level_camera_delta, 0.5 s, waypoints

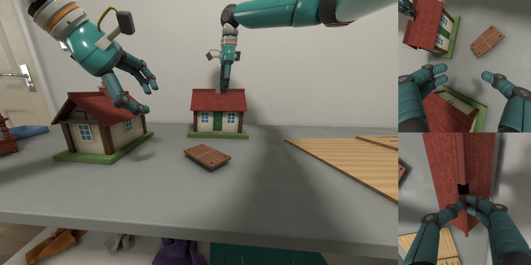R 107 -4 580, -2 100 6, 9 -6 99, 2, tips 0 -10 145, 12 9 146, -12 9 146. L -115 20 312, 49 71 50, 8 54 -84, 59, tips 0 39 137, 12 -38 138, -12 -38 138. Base. Head -46 18. Camera 185, 0 31 95, 100 0 0

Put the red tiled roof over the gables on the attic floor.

R502508500499499501498t500520490i500483492m500485493 L500500501500500500499t500499500i500500500m500501500 B500500500
